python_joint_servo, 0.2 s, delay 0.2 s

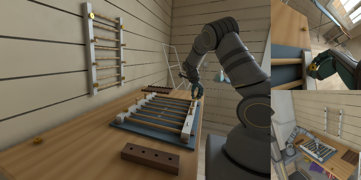R joints 19 28 -44 99 -12 53 84, 246 -405 63, 9 9 -99, -71 -69 -12, 18, tips 13 22 105, 21 53 105, 5 51 105. Torso joints 493. Base. Camera 216 474 309, 45 -86 -24, -89 -46 0
arm.servo_j([0.333, 0.496, -0.776, 1.733, -0.209, 0.924, 1.462])
arm.gripper.move(0.018)
arm.move_thumb(0.013, 0.022, 0.105)
arm.move_index(0.021, 0.053, 0.105)
arm.move_middle(0.005, 0.051, 0.105)
torso.move(0.493)
base.move(0.000, 0.000, 0.000)

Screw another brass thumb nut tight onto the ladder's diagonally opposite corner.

arm.servo_j([0.474, 0.828, -0.830, 1.294, 0.150, 1.533, 2.118])
arm.gripper.move(0.003)
arm.move_thumb(0.016, 0.041, 0.099)
arm.move_index(0.019, 0.044, 0.102)
arm.move_middle(0.005, 0.043, 0.101)
